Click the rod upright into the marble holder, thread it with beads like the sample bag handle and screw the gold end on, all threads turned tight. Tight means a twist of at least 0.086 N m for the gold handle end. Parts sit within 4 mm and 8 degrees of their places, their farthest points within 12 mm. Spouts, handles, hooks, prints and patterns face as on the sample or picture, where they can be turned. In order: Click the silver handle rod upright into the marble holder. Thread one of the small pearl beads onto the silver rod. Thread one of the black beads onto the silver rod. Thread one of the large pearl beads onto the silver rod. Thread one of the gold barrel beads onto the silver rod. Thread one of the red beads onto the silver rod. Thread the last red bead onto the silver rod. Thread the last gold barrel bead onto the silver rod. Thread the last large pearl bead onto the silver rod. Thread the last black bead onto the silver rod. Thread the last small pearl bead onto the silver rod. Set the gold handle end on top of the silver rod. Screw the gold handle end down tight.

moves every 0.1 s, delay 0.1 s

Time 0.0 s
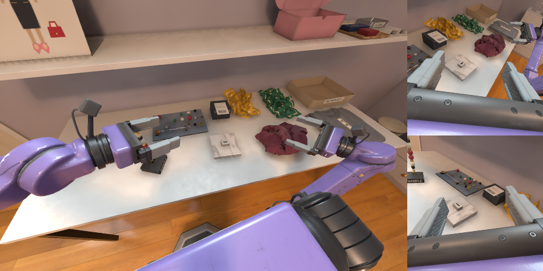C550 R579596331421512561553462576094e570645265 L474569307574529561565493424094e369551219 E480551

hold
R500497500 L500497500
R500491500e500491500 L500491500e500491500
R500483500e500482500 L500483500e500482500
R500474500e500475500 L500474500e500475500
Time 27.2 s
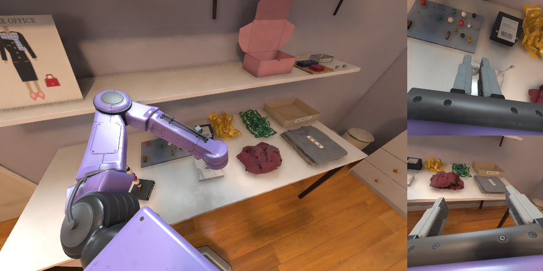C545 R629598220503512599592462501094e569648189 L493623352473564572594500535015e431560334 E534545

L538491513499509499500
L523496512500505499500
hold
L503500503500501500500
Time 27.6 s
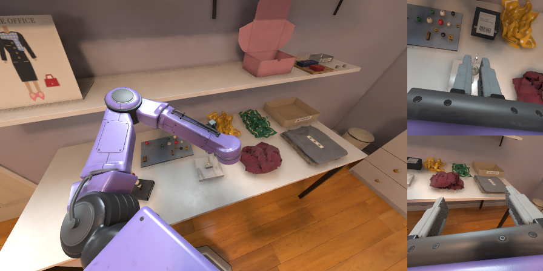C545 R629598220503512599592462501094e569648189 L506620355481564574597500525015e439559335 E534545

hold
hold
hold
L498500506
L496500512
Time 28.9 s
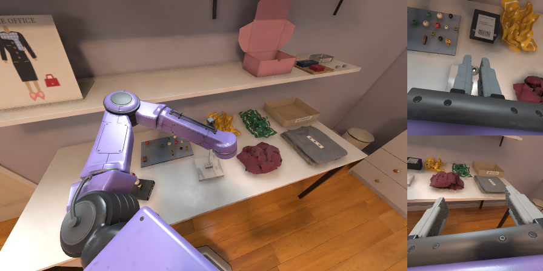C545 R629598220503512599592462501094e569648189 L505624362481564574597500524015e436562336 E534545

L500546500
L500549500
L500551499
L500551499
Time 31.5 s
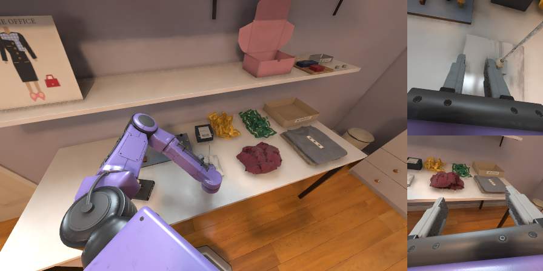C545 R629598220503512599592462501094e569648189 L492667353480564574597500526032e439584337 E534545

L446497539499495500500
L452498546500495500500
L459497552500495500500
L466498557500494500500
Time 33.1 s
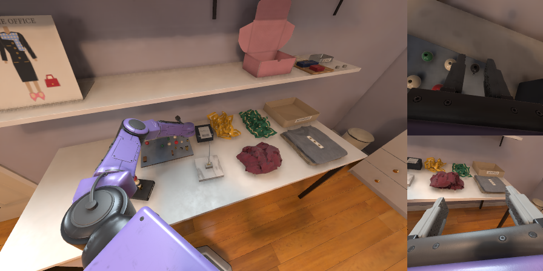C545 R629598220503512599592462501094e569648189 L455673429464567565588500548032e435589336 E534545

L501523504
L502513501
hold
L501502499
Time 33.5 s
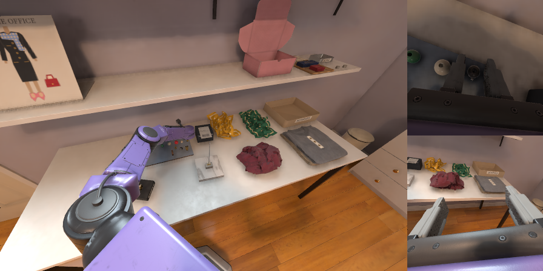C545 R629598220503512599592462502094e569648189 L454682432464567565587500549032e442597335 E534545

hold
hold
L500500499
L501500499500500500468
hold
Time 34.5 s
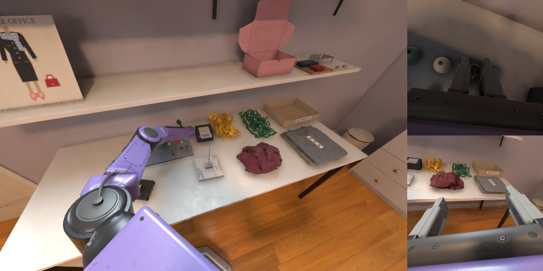C545 R629598220503512599592462501094e569648189 L455682432464567565588500548020e442597335 E534545

L502472491500501500500
L505462481500502500500
L510460466500503500500e457468495
L514463453500504500500e456471491
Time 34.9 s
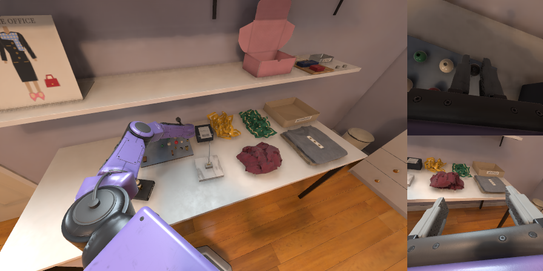C545 R629598220503512599592462502094e569648189 L456674429465567566588500547020e435590336 E534545

L517466445500505500500
L518467443500506500500
L518468443500505500500
L519468443500505501500
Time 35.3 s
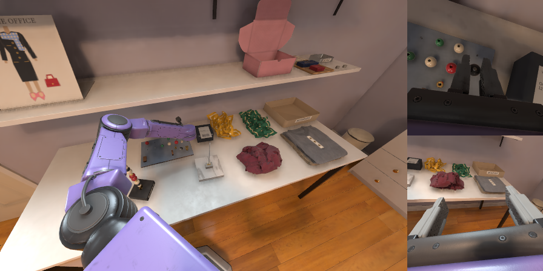C545 R629598220503512599592462501094e569648189 L461661411469567568591499542020e420580332 E534545

L520468443499505501500
L521468443499505501500
L523467444500505500500
L524467445500504500500
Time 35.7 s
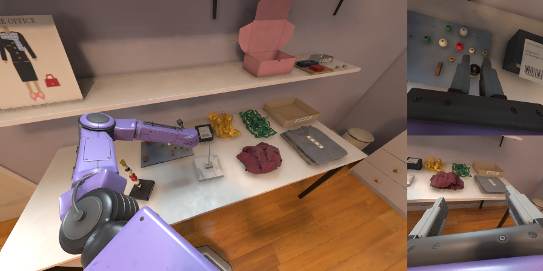C545 R629598220503512599592462501094e569648189 L468649391474567570594500535020e411576328 E534545

L526467446500504500500
L528468447499504500500
L531468449499504501500
L535468451500503501500
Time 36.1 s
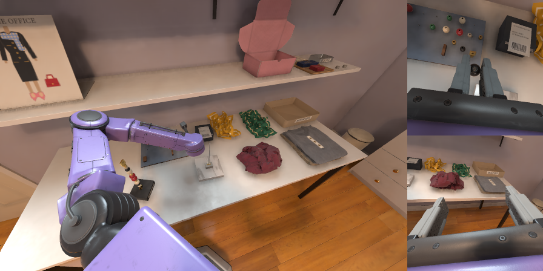C545 R629598220503512599592462501094e569648189 L477638372478567571595499530020e410572327 E534545

L540468456500503501500
L544469462
L549474477500502500500e549481515
L551479491500503500500
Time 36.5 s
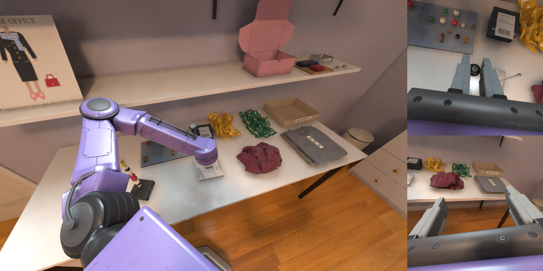C545 R629598220503512599592462501094e569648189 L490626356480567572596500527020e423563332 E534545

L542487503
L530493509
L515497507
L506498504
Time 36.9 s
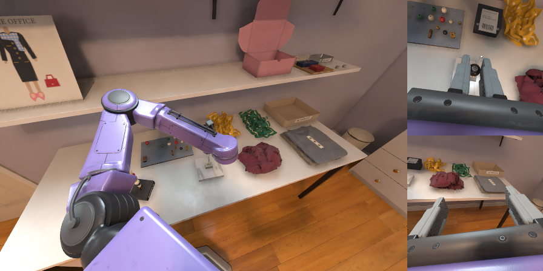C545 R629598220503512599592462501094e569648189 L504621354481567572597501525020e437560335 E534545

hold
L500500500
hold
L500501501
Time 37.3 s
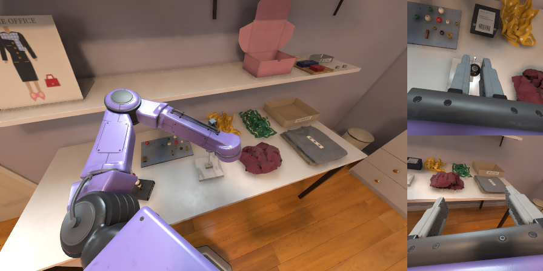C545 R629598220503512599592462501094e569648189 L506620355482567572597500524020e438560335 E534545

L498500507
L496500513
L495501517
L495503517
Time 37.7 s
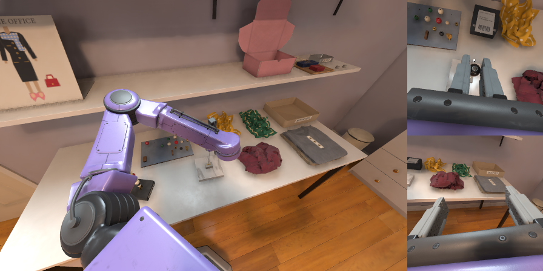C545 R629598220503512599592462501094e569648189 L506620357482567572597500524020e437560335 E534545

L497505512
L499508506
L500513502
L500520500
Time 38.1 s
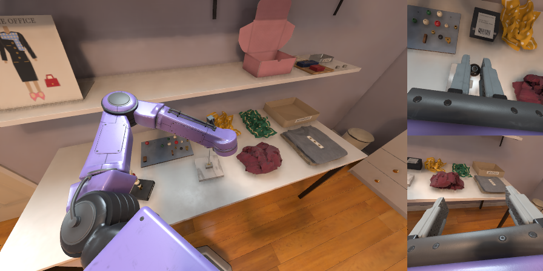C545 R629598220503512599592462502094e569648189 L505622362482567572597500524020e435562335 E534545

L500533500
L500544500
L500552500
L500554500
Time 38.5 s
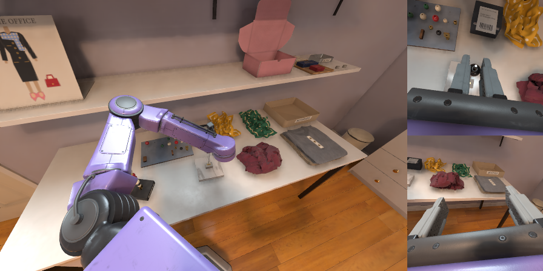C545 R629598220503512599592462501094e569648189 L505632362482566572597500524020e437567337 E534545

L500554499
L499554499
L500552499
L500547499
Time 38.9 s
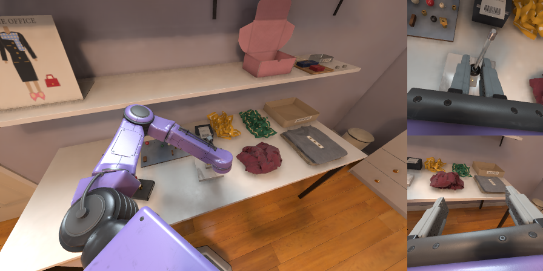C545 R629598220503512599592462501094e569648189 L505652362482566573597500524020e442576338 E534545

L500535499
L499523500
L500511500
L500505500499500500516
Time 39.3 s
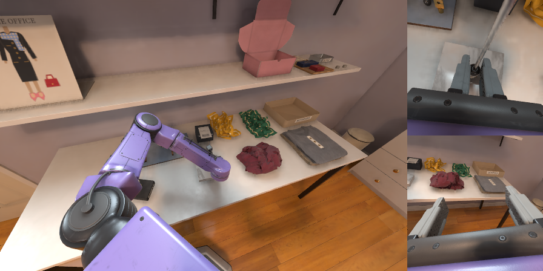C545 R629598220503512599592462502094e569648189 L505665362482566573597500524020e446584338 E534545

hold
L500500500
hold
hold
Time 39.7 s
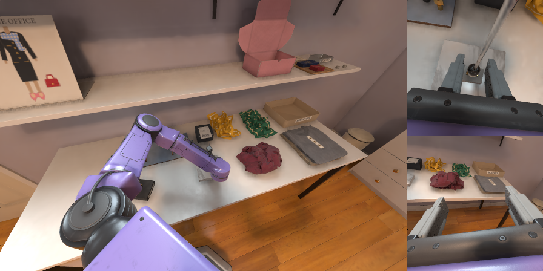C545 R629598220503512599592462501094e569648189 L505667362482567572597500524036e446584338 E534545

hold
L500498492
L499496484
L493495475500499500500
L484494471500497500500
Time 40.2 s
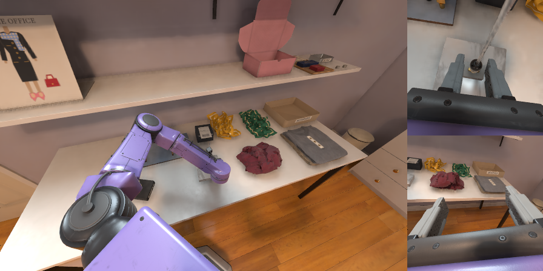C545 R629598220503512599592462501094e569648189 L504666359482567572597500524036e446584338 E534545

L466496476500494500500
L449498486500490500500
L436500498500486500500
L432501508500482500500
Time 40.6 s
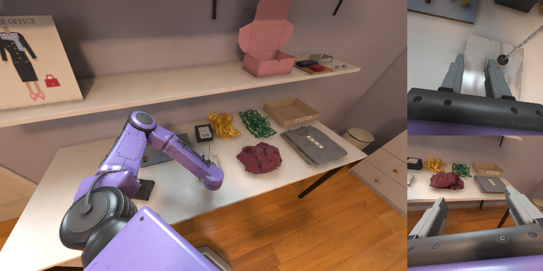C545 R629598220503512599592462501094e569648189 L492664352477567570595500532036e441582338 E534545

L433501518500480500500
L436500527500478501500
L442500536500477501500
L447500543500476501500
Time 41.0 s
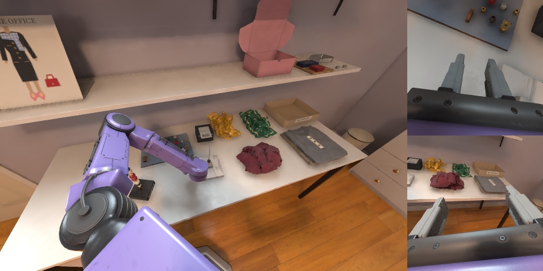C545 R629598220503512599592462502094e569648189 L469665358460567562584500554036e423580334 E534545

L454500550501476500500
L459500553501477500500
L464500556500477500500
L469500558500477500500e514508506
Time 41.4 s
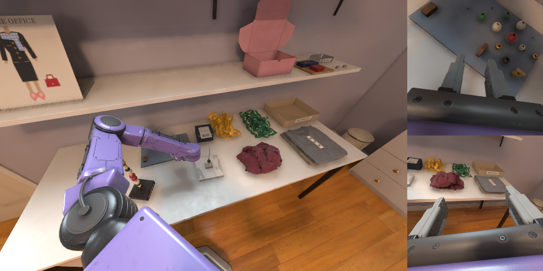C545 R629598220503512599592462502094e569648189 L452665376444567548565500576036e416581331 E534545

L473502559500478500500
L475506558500479500500
L477515552500482500500
L479524544501485500500
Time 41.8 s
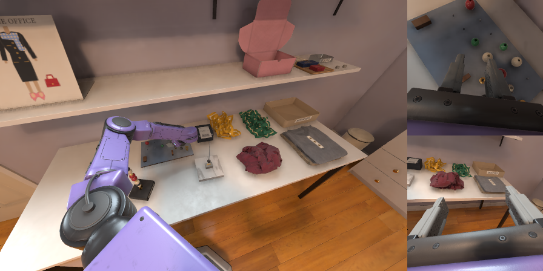C545 R629598220503512599592462501094e569648189 L442666397432567531542501591036e423584333 E534545

L483533530501491500500
L487537518501496500500
L492532507
L496524502
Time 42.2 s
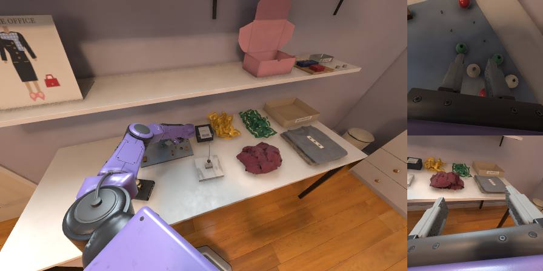C545 R629598220503512599592462502094e569648189 L435677407429567523531501595036e436593335 E534545

L500513501
L501506500
L501502500500500500500
hold
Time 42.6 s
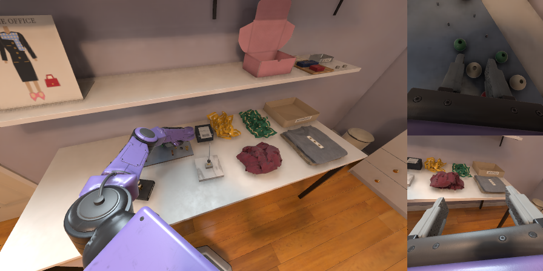C545 R629598220503512599592462501094e569648189 L435682407429567523531500595036e439598335 E534545

L500500500
L500500500500500500464
hold
hold
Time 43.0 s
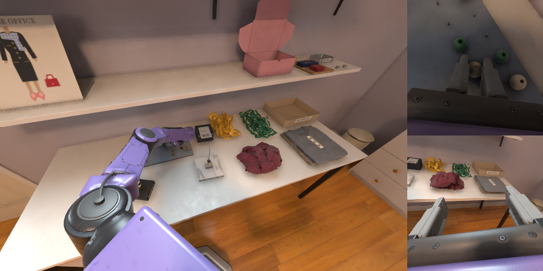C545 R629598220503512599592462501094e569648189 L435682407429567523531500595023e439598335 E534545

hold
L500498500
L500492500
L500483499
L502469496500501500500
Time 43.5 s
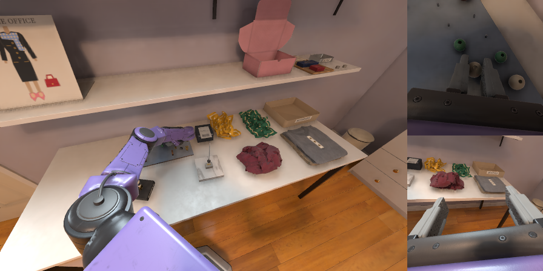C545 R629598220503512599592462502094e569648189 L435680407429567523531500595023e438596335 E534545

L504458491500503500500
L509454478500506500500
L514457465500509500500
L519462454500511500500
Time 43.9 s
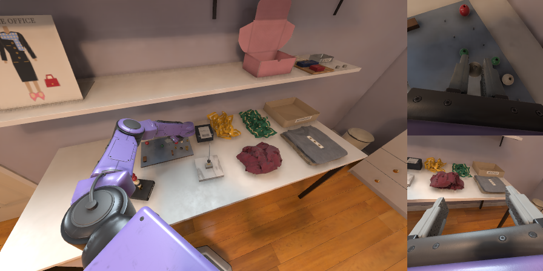C545 R629598220503512599592462502094e569648189 L437667403431567527536500593023e430587335 E534545

L522467449499513500500
L525469447499514501500
L527470447499515501500
L530470449500516501500e480489489
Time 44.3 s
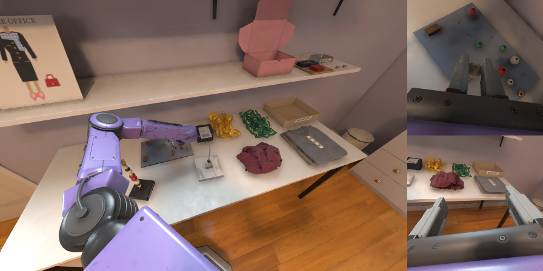C545 R629598220503512599592462501094e569648189 L446653383437567540553500585023e414577330 E534545

L533470451500516500500e486492492
L536470453500517500500
L539469455499518501500
L544469459499519501500
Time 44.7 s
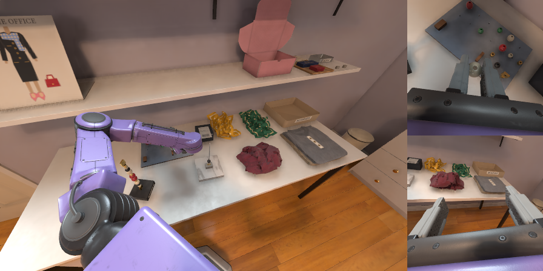C545 R629598220503512599592462501094e569648189 L457644368446567551568499574023e411575327 E534545

L548469464500519501500
L553469470500519500500
L557470476500520500500
L561472484500520500500
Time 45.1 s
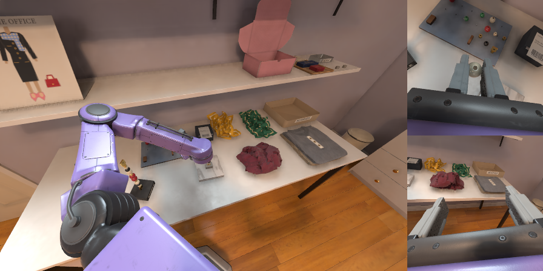C545 R629599220503512599592462501094e569648189 L474633356458567562583500556023e417569330 E534545

L563474491500520500500
L563476499499519500500
L559479504499518500500
L547485507500514500500
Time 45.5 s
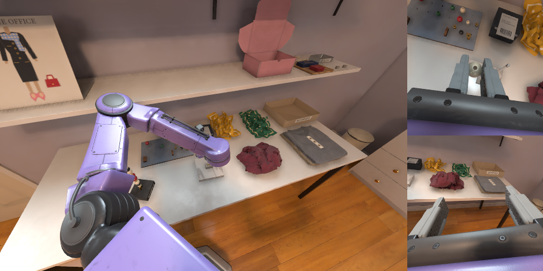C545 R629599220503512599592462501094e569648189 L495624353474567570594500535023e431563334 E534545

L532491508500510500500
L517496506
L507498504500503499500
hold
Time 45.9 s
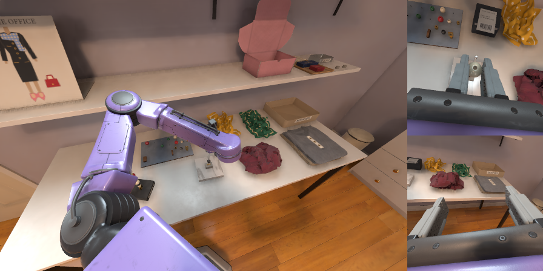C545 R629599220503512599592462501094e569648189 L506621355481567572597501525023e438561336 E534545

hold
hold
L498500506
L497500512
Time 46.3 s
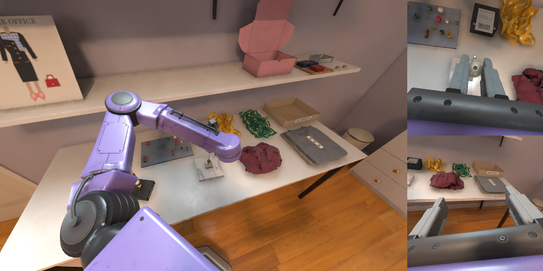C545 R629599220503512599592462501094e569648189 L507621355483567572597500524023e438562336 E534545

L495501518
L494502519
L496504514
L498506507
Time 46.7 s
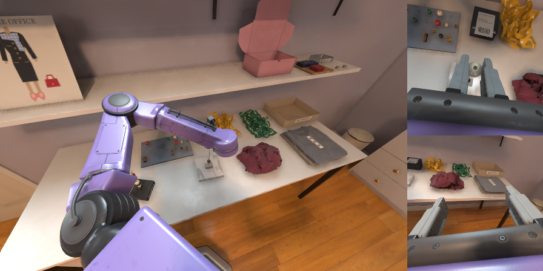C545 R629598220503512599592462502094e569648189 L505621361482567572597500524023e434563335 E534545

L500510502
L500515500
L500526500
L500538500
